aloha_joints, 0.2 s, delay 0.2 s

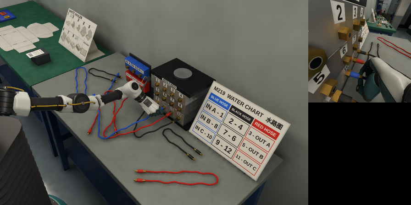R joints 48 41 23 -19 -63 122, 427 -777 898, 36 -34 -87, -69 -72 -1, 0, tips 14 37 104, 18 57 109, 6 45 62, -10 43 56, -22 42 50. Torso joints 363. Base. Camera -836 -873 2010, 77 8 -64, 10 -99 1
[0.838, 0.710, 0.404, -0.324, -1.096, 2.136, 0.00, 0.014, 0.037, 0.104, 0.018, 0.057, 0.109, 0.006, 0.045, 0.062, -0.010, 0.043, 0.056, -0.022, 0.042, 0.050, 0.363, 0.000, 0.000, 0.000]

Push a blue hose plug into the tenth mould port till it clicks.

[0.881, 0.703, 0.329, -0.358, -1.055, 2.151, 0.00, 0.020, 0.054, 0.095, 0.023, 0.038, 0.097, 0.006, 0.045, 0.063, -0.011, 0.043, 0.055, -0.021, 0.041, 0.051, 0.363, 0.000, 0.000, 0.002]
